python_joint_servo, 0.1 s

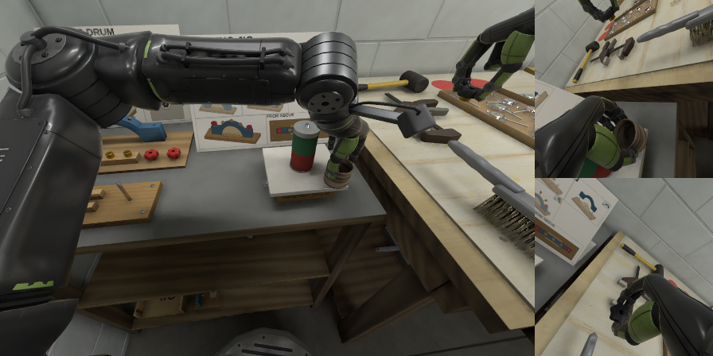R joints 127 54 -96 77 -82 82 -168, 543 -332 170, -1 0 -100, 98 22 -1, 27, tips 14 24 125, 23 67 125, 6 65 126, -10 43 55, -22 42 50. L joints 113 12 -90 101 82 -69 59, 430 -102 46, 0 0 -100, -81 59 0, 47, tips 15 -18 124, 21 -80 125, 4 -80 125, -13 -76 122, -28 -78 109. Torso joints 249. Base. Head 7 45. Camera 103 8 321, 71 9 -70, 12 -99 0
right.servo_j([2.209, 0.935, -1.676, 1.341, -1.424, 1.431, -2.933])
right.gripper.move(0.027)
right.move_thumb(0.014, 0.024, 0.125)
right.move_index(0.023, 0.067, 0.125)
right.move_middle(0.006, 0.065, 0.126)
right.move_ring(-0.010, 0.043, 0.055)
right.move_little(-0.022, 0.042, 0.050)
left.servo_j([1.979, 0.211, -1.571, 1.762, 1.436, -1.206, 1.026])
left.gripper.move(0.047)
left.move_thumb(0.015, -0.018, 0.124)
left.move_index(0.021, -0.080, 0.125)
left.move_middle(0.004, -0.080, 0.125)
left.move_ring(-0.013, -0.076, 0.122)
left.move_little(-0.028, -0.078, 0.109)
torso.move(0.249)
base.move(0.000, 0.000, 0.000)
head.move(0.120, 0.777)

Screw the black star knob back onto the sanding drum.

right.servo_j([2.209, 0.935, -1.676, 1.344, -1.425, 1.430, -2.930])
right.gripper.move(0.012)
right.move_thumb(0.016, 0.039, 0.122)
right.move_index(0.022, 0.057, 0.122)
right.move_middle(0.006, 0.060, 0.124)
left.servo_j([1.998, 0.208, -1.547, 1.740, 1.467, -1.227, 1.002])
left.gripper.move(0.031)
left.move_thumb(0.016, -0.029, 0.122)
left.move_index(0.021, -0.071, 0.124)
left.move_middle(0.004, -0.075, 0.124)
left.move_ring(-0.013, -0.075, 0.122)
left.move_little(-0.028, -0.077, 0.109)
